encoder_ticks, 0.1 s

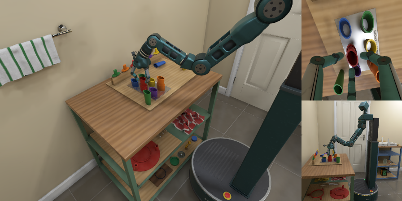R joints -24 33 87 12 -80 157, 565 233 109, 8 -4 -100, -67 -74 -3, 50, tips 0 -33 152, 29 17 153, -29 17 152. Torso joints 648. Base. Camera -109 806 679, 56 -52 -65, -71 -70 -6
1771,2423,3042,2183,1137,3834,50,0,-33,152,29,17,153,-29,17,152,648,0,0,2048

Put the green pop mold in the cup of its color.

1739,2412,3115,2190,1069,3860,52,0,-35,152,30,18,153,-30,18,152,648,0,0,2048
